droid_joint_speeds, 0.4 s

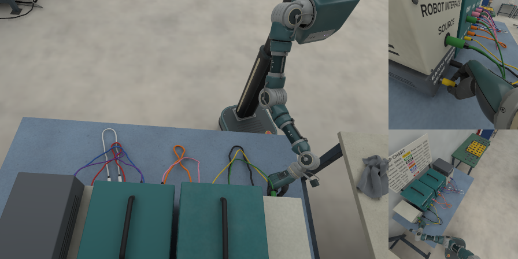R joints 35 12 -9 60 -31 -81 119, 665 -366 43, 47 -16 -87, -28 -96 2, 3, tips 16 36 124, 15 62 125, 7 45 63, -10 43 56, -22 42 51. Torso joints 784. Base. Camera 788 -855 1108, -44 22 -87, 31 95 8

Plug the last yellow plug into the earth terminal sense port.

[0.02, -0.01, 0.00, -0.02, -0.01, 0.00, 0.01, 1.00, 0.000, 0.000, 0.000, 0.000, 0.000, 0.000, 0.000, 0.000, 0.000, 0.000, 0.000, 0.000, 0.000, 0.000, 0.000, 0.000, 0.000, 0.000, 0.000]
